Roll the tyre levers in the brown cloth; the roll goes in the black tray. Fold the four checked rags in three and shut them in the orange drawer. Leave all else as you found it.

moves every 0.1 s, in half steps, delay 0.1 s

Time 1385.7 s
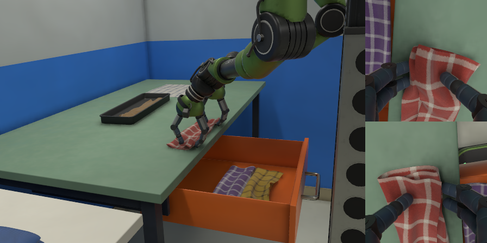C516 R523591577494600503589507454037t500475646i512528646m488530646e616503539 L499590522493600502405493529037t500527645i512473647m488473646e550506440

R501504502t500506499i500495500m500496500 Lt500495500i500505500m500505500
Rt500506499i500496500m500496500 Lt500495500i500505500m500505500
R501504502500500500500t500505500i500496500m500496500 Lt500495500i500505500m500505500
Rt500504500i500496500 L500504500t500495500i500505500m500504500
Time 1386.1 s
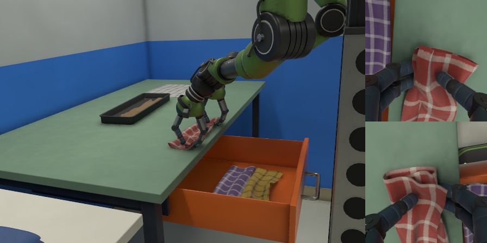C516 R523591577494600503589507454025t500482645i512522646m488526646e616503539 L499591522493600502405493529024t500520645i512479646m488479646e550506440

R500504500t500504500i500496500m500496500 L500504500t500495500i500504500m500504500
Rt500505500i500496500 Lt500495500i500505500m500504500
R500506500i500496500 Lt500495500m500504500
Rt500505500i500496500m500501500 Lt500495500i500505500m500505500
